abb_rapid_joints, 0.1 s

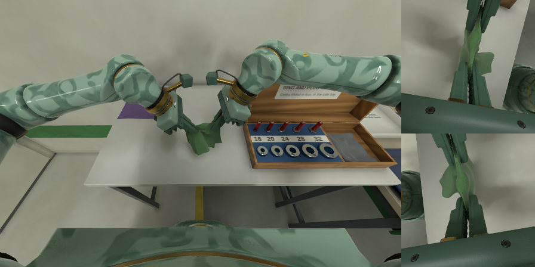R joints 98 38 -90 115 -102 78 -43, 417 -44 146, -6 44 -90, 99 12 -1, 5. L joints 84 39 -77 122 -117 79 -25, 407 28 145, 6 -54 -84, -99 -11 0, 4. Torso joints 313. Base. Head 0 54. Camera 148 0 479, 58 0 -81, 0 -100 0
T_ROB_R: MoveAbsJ [98.3,37.5,-90.1,114.6,-101.9,77.5,-43.5], vmax, fine, tool0;
T_ROB_R: g_MoveTo 5.0;
T_ROB_L: MoveAbsJ [84.1,39.3,-76.7,122.5,-117.5,78.6,-24.6], vmax, fine, tool0;
T_ROB_L: g_MoveTo 4.4;
Set_torso [313.3];
Set_base [0.0,0.0,0.0];
Set_head [0.1,54.4];

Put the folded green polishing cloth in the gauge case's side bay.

T_ROB_R: MoveAbsJ [100.1,38.5,-88.8,116.6,-101.3,78.9,-41.0], vmax, fine, tool0;
T_ROB_R: g_MoveTo 5.4;
T_ROB_L: MoveAbsJ [86.1,38.7,-75.5,122.7,-115.2,80.3,-25.7], vmax, fine, tool0;
T_ROB_L: g_MoveTo 5.6;
Set_base [0.0,0.1,0.0];
